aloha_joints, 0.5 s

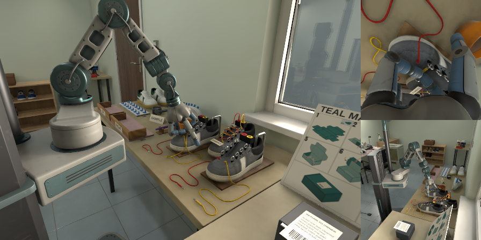R joints -59 99 30 121 -1 10 -10, 473 -123 70, 28 -20 -94, 82 -46 34, 0, tips 0 -7 128, 98 0 156, 0 8 128, -97 0 156. Torso joints 587. Base. Camera -229 -583 456, 77 54 -35, 58 -82 0
[-1.036, 1.736, 0.522, 2.107, -0.025, 0.166, -0.178, 0.00, 0.000, -0.007, 0.128, 0.098, 0.000, 0.156, 0.000, 0.008, 0.128, -0.097, 0.000, 0.156, 0.587, 0.000, 0.000, 0.000]

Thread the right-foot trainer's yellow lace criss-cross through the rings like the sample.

[-1.057, 1.709, 0.528, 2.105, -0.015, 0.150, -0.301, 0.00, 0.000, -0.002, 0.123, 0.098, 0.000, 0.156, 0.000, -0.001, 0.119, -0.098, 0.000, 0.156, 0.587, 0.000, 0.000, 0.000]
